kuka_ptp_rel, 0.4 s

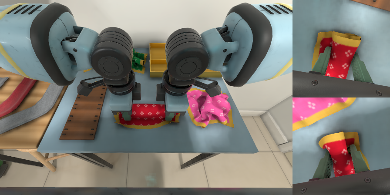R joints 141 26 -101 117 98 -80 -1, 439 -70 17, -1 0 -100, -100 0 1, 36. L joints 140 25 -100 115 97 -81 0, 442 59 17, 0 -1 -100, 100 0 0, 42. Torso joints 216. Base. Head 0 54. Camera 245 0 363, 58 0 -81, 0 -100 0

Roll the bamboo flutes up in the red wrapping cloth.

R: GRIP(33.0)
